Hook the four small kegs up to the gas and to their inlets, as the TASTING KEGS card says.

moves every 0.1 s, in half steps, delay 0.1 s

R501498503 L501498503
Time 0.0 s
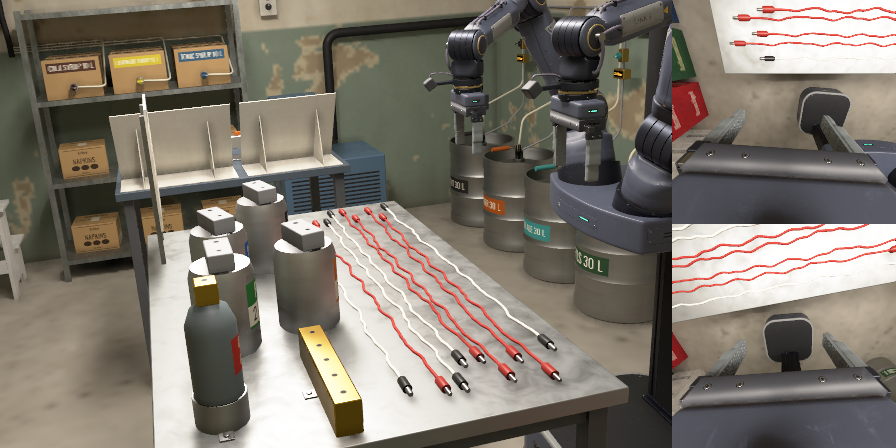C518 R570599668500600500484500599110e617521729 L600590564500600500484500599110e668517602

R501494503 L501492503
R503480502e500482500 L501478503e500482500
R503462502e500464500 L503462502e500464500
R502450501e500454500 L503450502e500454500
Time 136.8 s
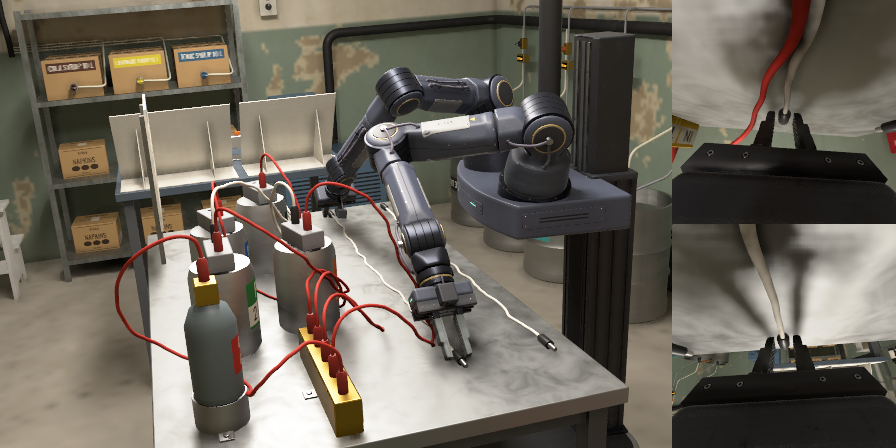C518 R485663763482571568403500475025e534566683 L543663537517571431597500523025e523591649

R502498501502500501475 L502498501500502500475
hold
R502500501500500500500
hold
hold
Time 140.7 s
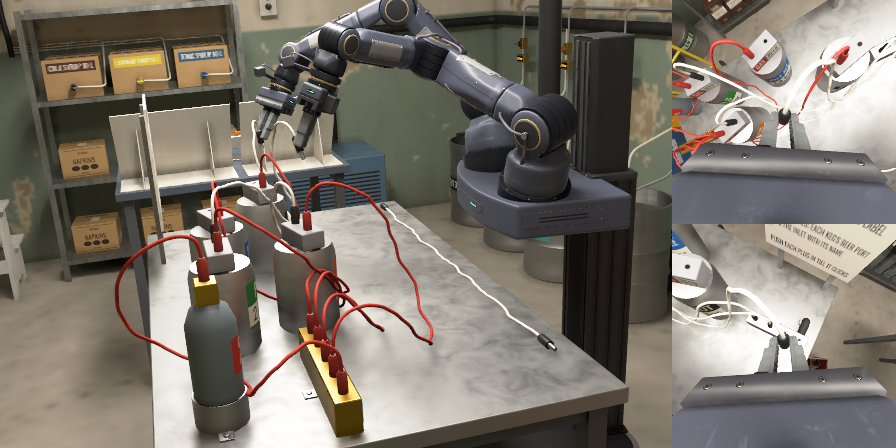C518 R441598738453584471432487572015e540519737 L473583637456589490524523594015e554548695

R440482485472518509500 L437478588517482523500
R452500487476514510500 L437484588517484523500
R465522489482510508500 L435490592517484523500e504532518
R482552495487508507500 L435498592517482523500
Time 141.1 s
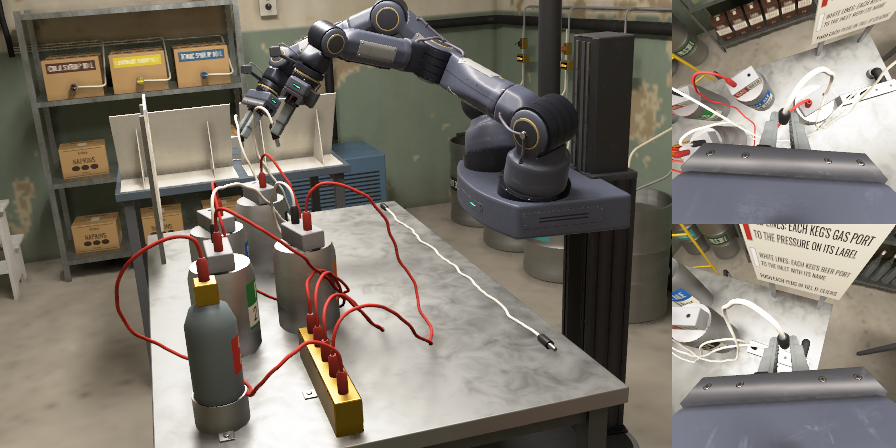C518 R429596736444574462442498581015e534524741 L459580656443582494509514599015e557551699

R497580496e474532510 L436506586517482523500
R510602499e471536511 L444520576515484522500
R515608502e470540517 L455540560511488518500
R517606503e471544523 L472562537508492511500
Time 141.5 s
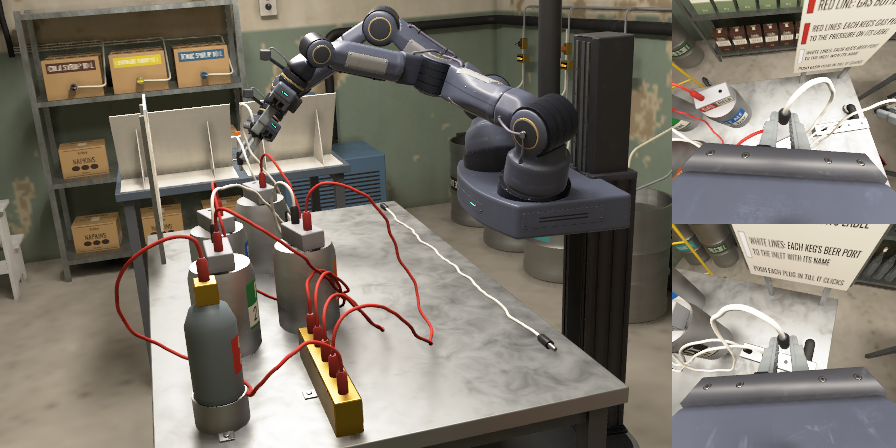C518 R428614736442571460444500583015e529531744 L446583674432573494495503600015e557560702

R515600502e472548526 L487576520505496507500
R513586501e475546520 L497576505
R509566500e480540516 L501564498
R505542498e485530510 L504542497
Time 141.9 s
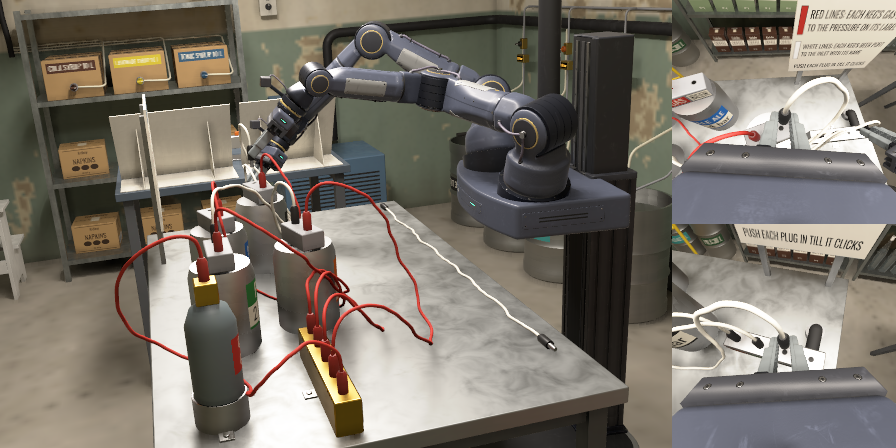C518 R430634736442571461444500583015e524540749 L443598678429570494492500600015e558570706

R503524499e491520504 L504524497
R504508497e494510499 L504510497
hold
hold
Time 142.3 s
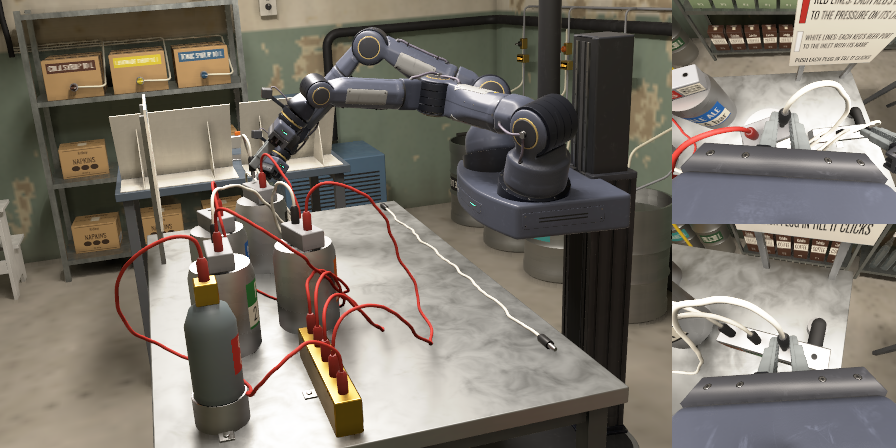C518 R430639736442571461444500583015e522544750 L443603678429570494493500600015e558573706

L503498499
hold
hold
hold
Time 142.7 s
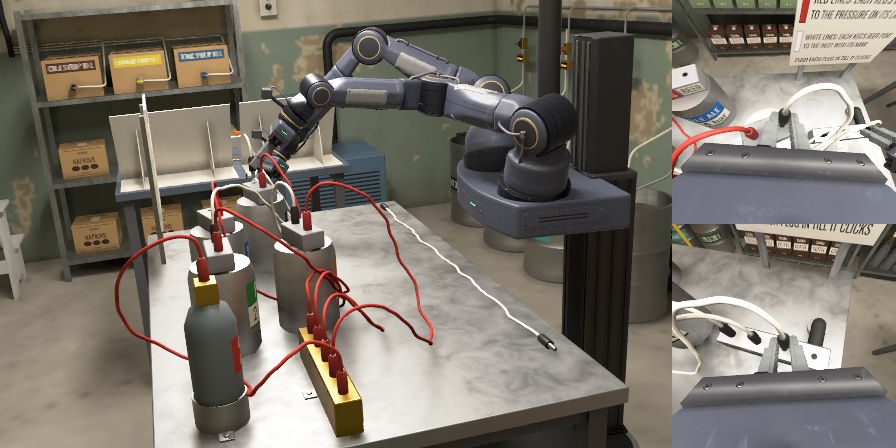C518 R430639736442571461444500583015e522544750 L443603678429570494493500600015e558573706

R502496497 L504496497
hold
L504498497
hold
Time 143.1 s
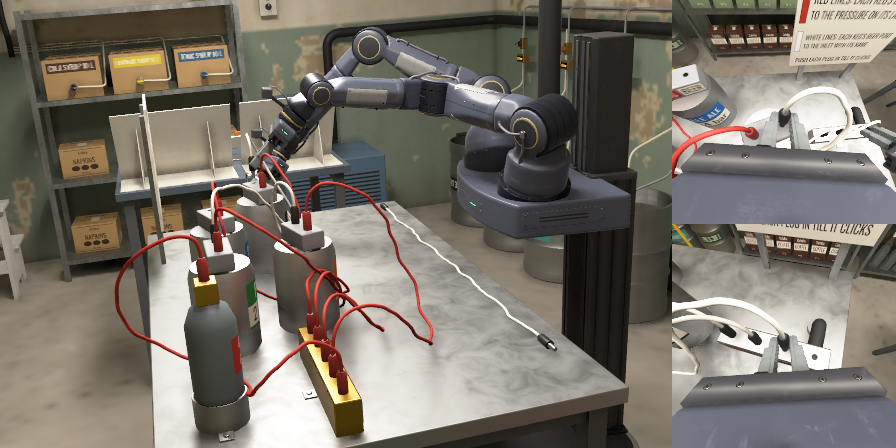C518 R430639736442571461444500583015e522543750 L443603678429570495493500600015e558573706

hold
hold
hold
hold
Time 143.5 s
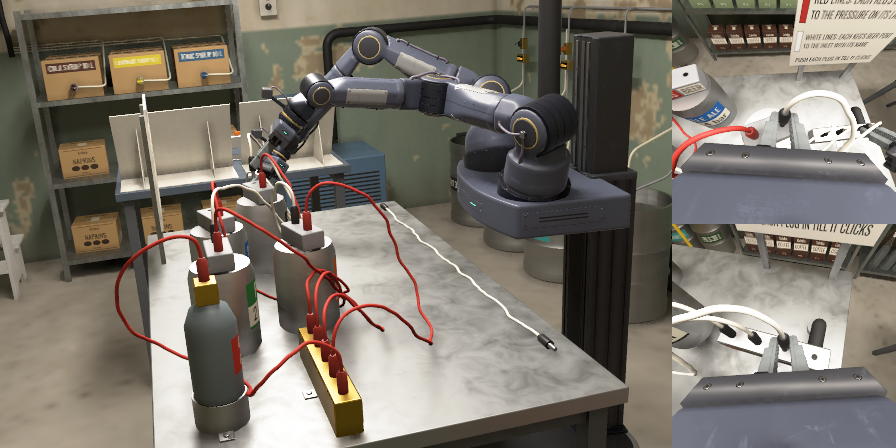C518 R430639736442571461444500583015e522543750 L443603678429570495493500600015e558573706

hold
hold
hold
hold
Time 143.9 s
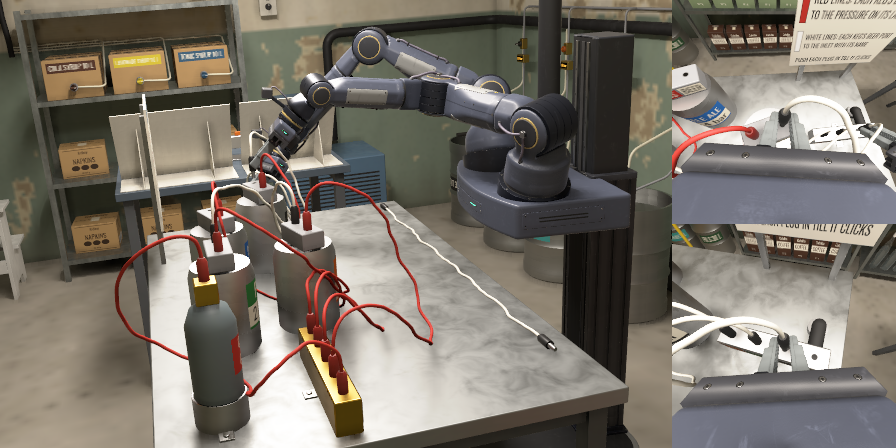C518 R430639736442571461444500583015e522543750 L443603678429570495493500600015e558573706

hold
hold
hold
R504500497 L502502497
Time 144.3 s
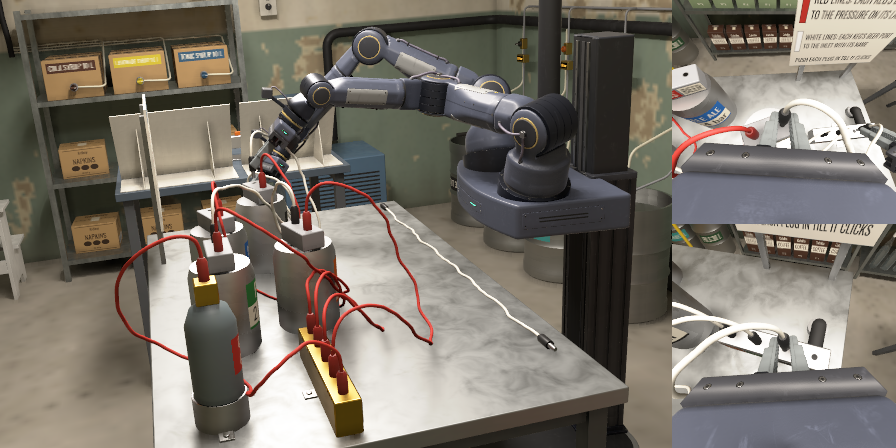C518 R430639736442571461444500583015e522543750 L443603678429570495493500600015e558573706

R504504497499500502500 L502504497
R504508497 L502508497
R503508499 L503508499
R502506497 L503508499
